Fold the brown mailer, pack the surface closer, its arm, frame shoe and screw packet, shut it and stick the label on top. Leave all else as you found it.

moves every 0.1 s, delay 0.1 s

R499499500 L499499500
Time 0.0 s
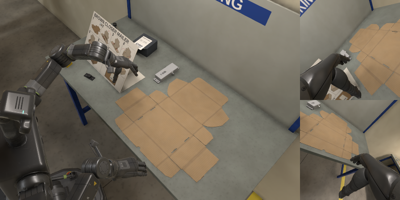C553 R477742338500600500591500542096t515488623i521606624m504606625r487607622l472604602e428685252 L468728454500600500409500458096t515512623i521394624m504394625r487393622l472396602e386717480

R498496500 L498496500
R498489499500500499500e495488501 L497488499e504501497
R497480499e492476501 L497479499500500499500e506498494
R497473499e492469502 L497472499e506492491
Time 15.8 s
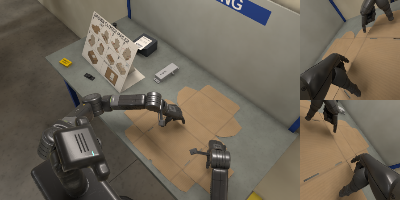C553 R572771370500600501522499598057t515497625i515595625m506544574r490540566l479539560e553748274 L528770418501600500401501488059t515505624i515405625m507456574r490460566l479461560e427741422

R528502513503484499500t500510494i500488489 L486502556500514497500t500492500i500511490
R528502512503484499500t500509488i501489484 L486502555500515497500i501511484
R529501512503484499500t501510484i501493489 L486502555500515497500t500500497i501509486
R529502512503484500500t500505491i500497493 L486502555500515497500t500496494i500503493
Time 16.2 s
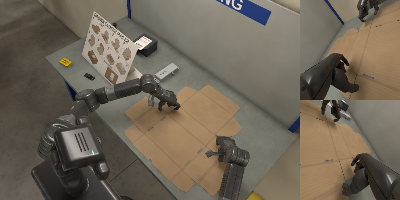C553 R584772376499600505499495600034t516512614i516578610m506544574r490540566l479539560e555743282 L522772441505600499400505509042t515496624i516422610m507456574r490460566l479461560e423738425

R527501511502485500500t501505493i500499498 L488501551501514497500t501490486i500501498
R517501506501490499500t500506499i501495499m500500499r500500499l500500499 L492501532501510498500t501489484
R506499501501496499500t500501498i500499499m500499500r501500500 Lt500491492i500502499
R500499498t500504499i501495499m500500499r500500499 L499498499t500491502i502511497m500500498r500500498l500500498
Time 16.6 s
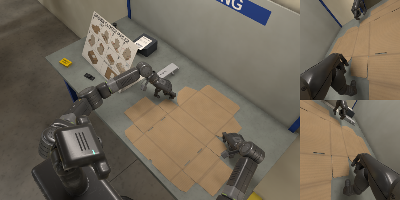C553 R591773379498600507484493598026t516518608i517575608m507544574r490540566l479539559e555738290 L520773455507600498403508522030t516484609i516423608m507456574r490460566l479461560e427735425

Rt500499499i499502500m499500500r500500501 L499497498t500500498i500501500m499500500r500500499l500501500
Lt500497497i501504499m500500499l500500499
Rm500500501 Lt500503494i499494501m500500501r500500501l500500501
R499501500i500501500 L500501499
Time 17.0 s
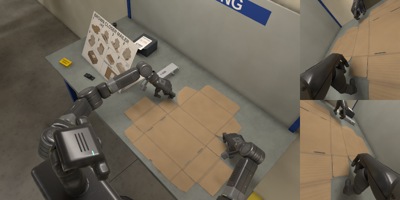C553 R591773379499600507484493598028t516517607i516577608m506544574r490540566l479539559e555739290 L519772455507600498403507522024t516481608i517427606m506456574r490460565l478461559e427735425

R498510502 L501510498i499496501
R497519503 L502519497
R497518502 L501518498l501500500
R499510500 L500510499
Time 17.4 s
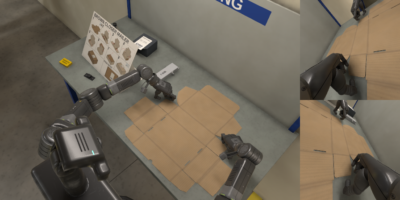C553 R590779380499600507484493598028t516517607i516577608m506544575r490540566l479539559e554741291 L520779455507600498403507522028t516483606i516423607m506456574r490460566l478461559e428738424

R499506499 L500505499
R499505499 L500505498
hold
hold
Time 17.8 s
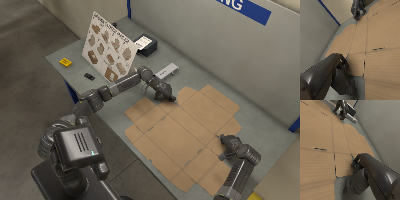C553 R590780380499600507484493598028t515517607i516577608m506544575r490540566l479539559e553741291 L520780455508600499403508522028t516483606i516423607m506456574r490460566l479461559e428738424

hold
R500500499 L499499500
R500497498 L499496500
R499498500 L500497499
R496500503 L502500496
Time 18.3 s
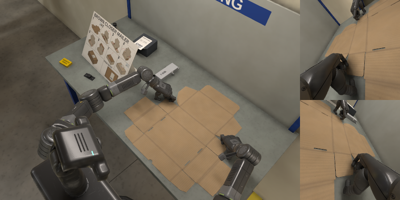C553 R591780380499600507484493599028t516517607i516577607m506544575r490540566l479539559e554741291 L520780455507600498403507522028t516483606i516423607m506456574r490460566l479461559e428738424

R491501506 L506501491
R489501508 L508500489
R493501506 L506500492
R496501504502500500500 L504500495499500499500t501500500
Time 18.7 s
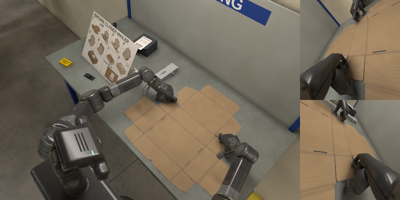C553 R588780382499600507484493599029t514516607i516577607m506544575r490540566l479539559e553741293 L522780452507600499403507522029t515484607i516423607m506456574r490460566l479461559e429739423

R497499503508499502500 L503498496498500492500
R497497502514500503500t502502499 L502496497497500486500
R496498501511500502500t503503499 L501497497497500489500t503497499
R496499501506500501500t504503498 Lt504497499
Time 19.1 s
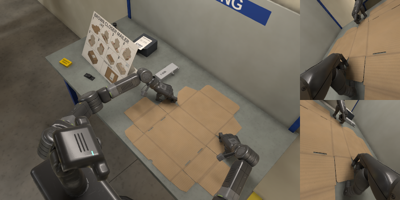C553 R588779383497598518484482597030t513515607i516577607m506544575r490540566l479539559e552745289 L523779452518598496404519522030t514485607i516423607m506456574r490460566l479461559e425742423

hold
Rt506503498 Lt504497499
R496498503504500501500 L502498495499500495500t504496498
R496495503508500502500t506503498 L502495495498500492500e492505499
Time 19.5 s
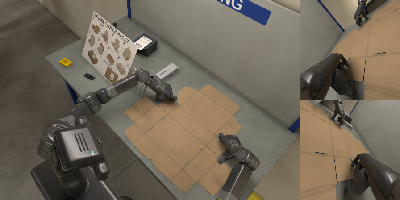C553 R588779383497598520484479596029t514516607i516577607m506544575r490540566l479539559e552746288 L523778452520598496405521522030t514485607i516423607m506456574r490460566l479461559e424742422

R495493503511500503500 L502494495497500490500t505496498
R494491503512500503500t506503498e497509491 L503491495497500489500t505496498
R493487503514500503500 L503487493496500485500
R492483503517500503500 L504482492496500483500t506496498
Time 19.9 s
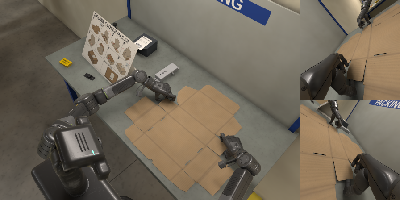C553 R589776383494594534484466593028t515517607i516577607m506544575r490540566l479539559e551749283 L522776453533594493408534521029t514484607i516423607m506456574r490460566l479461559e420745422

R489482507515500503500 L507482489496500485500t506496498
R486483512510500503500 L511484485497500490500t507496498
R480483519505500502500t507502499 L518484479
R475484526501500501500t507501499 L525485474498500500500
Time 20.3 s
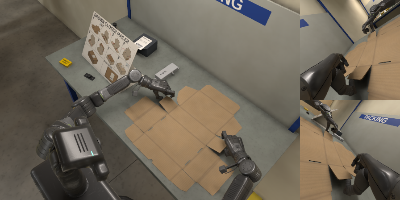C553 R587767384493587549486450585026t515519606i516577607m506544575r490540566l479539559e550751282 L524767451549587490416550520026t514481606i516423607m506456574r490460566l479461559e418747421

R469490533498500501500 L532490467499500503500t508501500
R468497535496500501500t507496501 L533497467500500504500t507505502
R477505525t506493502 L523505477t506508503
R492498511500501500500t502495501 L509496492t502505501
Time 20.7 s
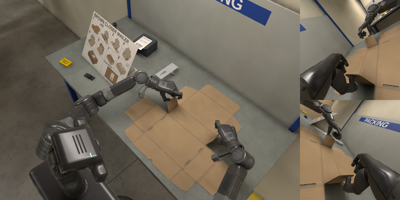C553 R576762396492588546485453587025t521520605i516577607m506544575r490540566l479539559e549750289 L535762439545589489414546520025t521480605i516423607m506456574r490460566l479461559e424746421

Rt501496501 Lt501504501
Rt500496500 Lt500503501
Rt499497500 L499498498500500500500t499503500
R500499499t498499500 Lt498501500
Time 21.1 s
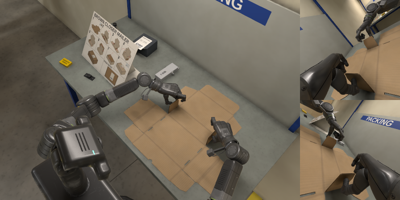C553 R575761397492588546486453587030t522515607i516577607m506544575r490540566l479539559e549750289 L535761438546588490414547520030t522485607i516423607m506456574r490460566l479461559e424746421

Rt497499500 Lt497500500
R492502507497500499500t496500499 L508502492501500503500t496500499
R481506519493500498500t496501499 L519507480502500507500t496499499e518492500
R475514526492500498500t497501499 L525514473502500508500t496499499
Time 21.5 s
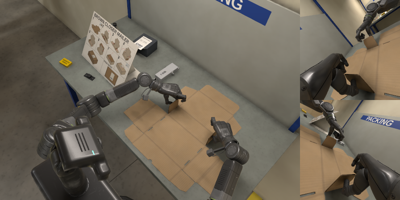C553 R573762399493590544485456588030t518515607i516577607m506544575r490540566l479539559e549749292 L538762436543590490413544520030t518485607i516423607m506456574r490460566l479461559e427745421

R477522524494500499500t498501499 L523522476501500506500
R482527518t498501499 L517527481
R488527511 L510527487
R494519504 L504519493
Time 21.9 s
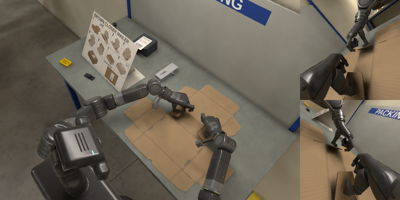C553 R565772408494593537485462591028t515517606i516577607m506544575r490540566l479539559e544751298 L546772428536593491410538521029t515483607i516423607m506456574r490460566l479461559e434747417

R497508500
R499488498497500499500t501499500 L498488499501500503500
R500466496493500499500 L496466499502500507500t501500500
R497450491491501499500t502499500 L491449500502500509500
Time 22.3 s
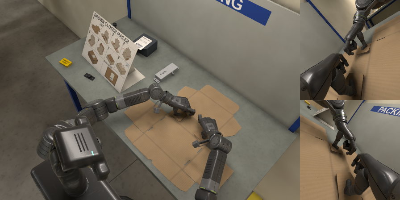C553 R564772408494594534485465592028t514517606i516577607m506544575r490540566l479539559e546748299 L546772427534594492409535521028t515483607i516423607m506456574r490460566l479461559e435744419

R491450484490502498500 L483448497502500510500t501500500
R479469475490503498500 L470463493502501509500
R469490468491504499500e509501478 L457481488502503506500
R462508464491505500500 L448495486501503505500
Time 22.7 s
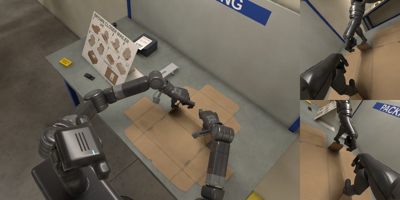C553 R559757400498598521487479597028t516517607i516577607m506544575r490540566l479539559e551743295 L537755425522597495405522523028t516483607i516423607m506456574r490460566l479461559e429736424

R460513462492506500500 L446501485501503505500e454498509
R459513462492506500500 L446505486501503505500
R460513462492505500500 L447510487501503505500
R460513463492505500500 L448516489500502504500
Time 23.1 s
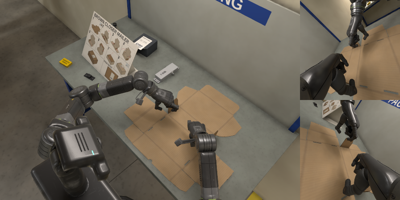C553 R542762385500599510496490599028t516517607i516577607m506544575r490540566l479539559e551749284 L515756420515599497405516527028t516483607i516423607m506456574r490460566l479461559e409735427

R461515463493505500500 L450522491500502504500
R467524469494504500500 L451525493500501504500
R478538479495503501500 L452527493
R489538490 L453527493500500503500
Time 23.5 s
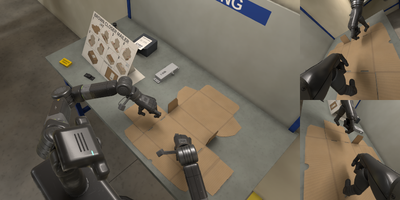C553 R528770371501600502502498600028t516517607i516577607m506544575r490540566l479539559e548756277 L494765417510599497405511528028t516483607i516423607m506456574r490460566l479461559e388734425

R497526496 L453527493501500503500
R500514498 L464520495501500503500
R500511499 L482510497
R500509499
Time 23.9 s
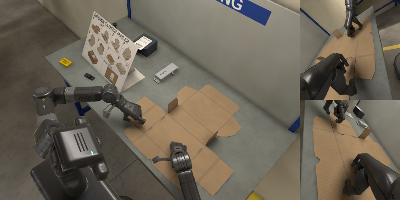C553 R526780370500600500503500600028t516517606i516577607m506544575r490540566l479539559e546758274 L477775415507600498404507528028t516483607i516423607m506456574r490460566l479461559e374728421

hold
R500509499
hold
Rt500499501
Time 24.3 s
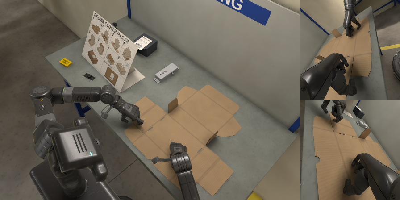C553 R526780370500600500503500600028t516518606i516577607m506544575r490540566l479539559e546759275 L477775415507600498404507528028t516483607i516423607m506456574r490460566l479461559e374728421

hold
Ri500499501
L503499501
Rt501498500 L503500501
L503500501
Rt501498501
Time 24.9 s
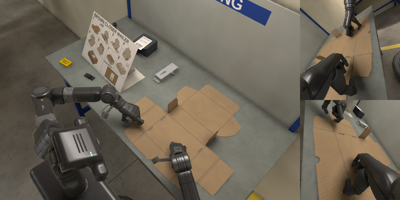C553 R526780370500600500503500600028t516517606i516577607m506544575r490540566l479539559e546759275 L477775415507600498404507528028t516483607i516423607m506456574r490460566l479461559e375728421

hold
Ri500500502
L501501500
L501507500
L501513499
L503513497
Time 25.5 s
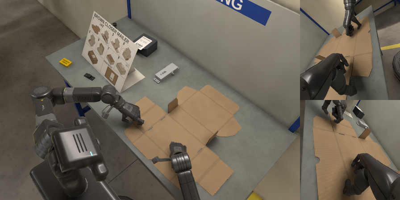C553 R526780370500600501503499600028t516517607i516576608m506544575r490540566l479539559e546759275 L477777415507600498404507528028t516483607i516423607m506456574r490460566l479461559e375729421

Rt501499500i500501501 L505508495
L509503493
L510500491
L507500493
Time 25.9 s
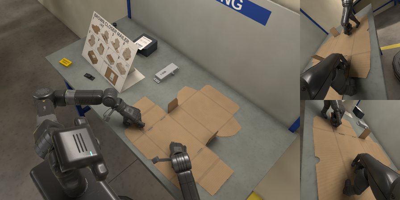C553 R526780370500600501503499600028t516517607i516576608m506544575r490540566l479539559e546759275 L479780413507600498404507528028t516483607i516423607m506456574r490460566l479461559e377732421

Ri499502501 L504500496499501498500
L503499497497501492500
Rt502499500 L502497498496500487500t503498499
L502497498497499489500
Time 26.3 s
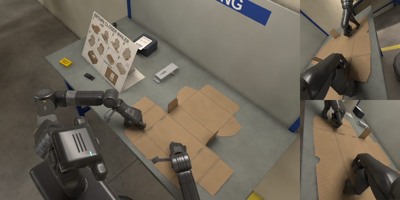C553 R526780370500600501503499600028t516517607i516576607m506544575r490540566l479539559e546758275 L480779412513599496405514529030t514485607i516423607m506456574r490460566l479461559e374731420

Lt504497499
L504500497t504497499
L504500497499500499500
L504498497498500496500t504496498
